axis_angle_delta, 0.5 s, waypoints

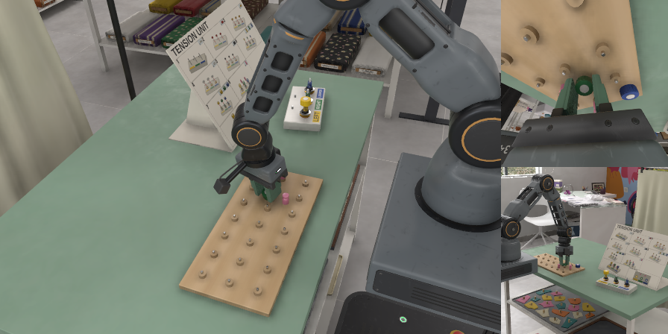R 435 -10 36, -11 -14 -98, 94 -32 -6, 27. Base. Camera 153 664 701, 33 -70 -63, -92 -40 -4

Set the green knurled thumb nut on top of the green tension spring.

position: 0.0 -1.1 2.9; rotation: 0.27 -0.17 -0.95 4.9; gripper: 2.2
base: 0.0 0.0 0.0
